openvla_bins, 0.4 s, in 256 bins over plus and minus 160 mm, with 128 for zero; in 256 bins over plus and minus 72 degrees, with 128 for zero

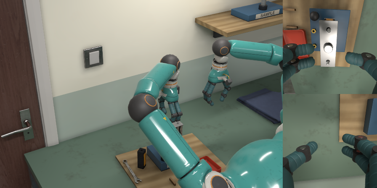R 312 24 1723, 0 88 48, -90 21 -39, 40, tips 0 -29 145, 12 28 147, -12 28 147. L 107 94 1640, 1 88 48, -44 -43 79, 45, tips 0 32 129, 12 -30 131, -12 -30 131. Base. Camera 1962, -1 -87 -49

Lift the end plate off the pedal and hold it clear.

137 124 134 127 128 128 81 128 128 128 128 128 128 128 128 128 132 131 135 128 128 128 91 128 128 128 128 128 128 128 128 128 128 128 128
